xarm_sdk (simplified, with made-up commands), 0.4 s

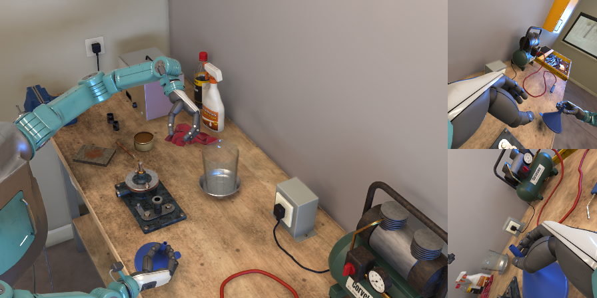R 540 155 156, -32 94 7, 89 33 -32, 12, tips 15 32 124, 21 59 125, 3 60 124. L 438 439 325, 9 -84 -53, -93 -26 25, 29, tips 15 -25 124, 22 -69 125, 4 -69 125. Camera 1099 -719 1269, -33 73 -60, 91 42 2
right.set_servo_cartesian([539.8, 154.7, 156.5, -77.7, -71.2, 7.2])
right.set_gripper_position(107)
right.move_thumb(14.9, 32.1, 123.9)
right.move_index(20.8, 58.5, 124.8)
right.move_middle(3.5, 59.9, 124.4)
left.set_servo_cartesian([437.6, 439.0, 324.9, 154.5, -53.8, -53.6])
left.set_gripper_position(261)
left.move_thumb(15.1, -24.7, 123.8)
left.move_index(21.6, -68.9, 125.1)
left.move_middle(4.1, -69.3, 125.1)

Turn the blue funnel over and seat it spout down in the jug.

right.set_servo_cartesian([537.6, 165.0, 182.4, -61.7, -55.7, -2.9])
right.set_gripper_position(5)
right.move_thumb(16.3, 47.8, 119.1)
right.move_index(20.3, 48.1, 120.9)
right.move_middle(4.2, 54.8, 122.9)
left.set_servo_cartesian([436.1, 390.5, 349.1, 126.2, -60.2, -30.1])
left.set_gripper_position(262)
left.move_thumb(15.1, -24.2, 124.2)
left.move_index(21.5, -68.9, 125.1)
left.move_middle(4.1, -69.4, 125.0)
